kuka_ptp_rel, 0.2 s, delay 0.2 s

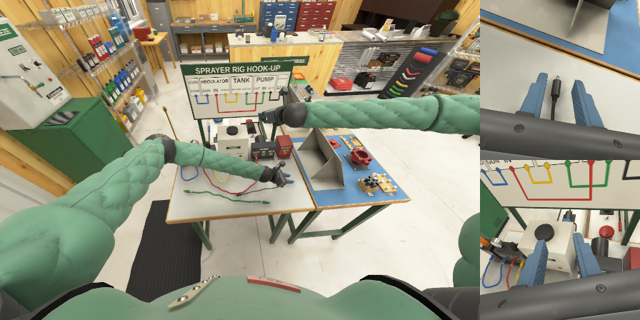R joints 93 54 -105 124 21 -46 -101, 793 -134 421, 80 37 -47, 42 -91 0, 34. L joints 69 9 -115 85 1 -9 -108, 683 -312 49, 20 -82 -53, -97 -24 0, 34. Torso joints 928. Base. Head -1 48. Camera 145 -7 835, 66 -1 -75, -2 -100 0

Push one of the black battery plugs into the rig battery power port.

L: PTP_REL {A1 -1.09, A2 -0.56, A3 0.30, A4 -1.53, A5 -0.61, A6 0.58, A7 -0.15}
